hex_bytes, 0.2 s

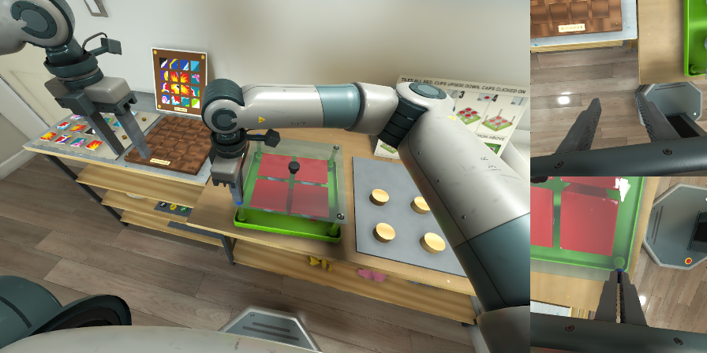R -71 444 312, -1 100 1, -17 0 -99, 6. L -317 330 361, 0 100 0, 99 0 -17, 60. Base. Camera 587, 0 76 65, 100 0 0

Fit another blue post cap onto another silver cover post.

8007F9729800800800F0180080080080080080087D800800800
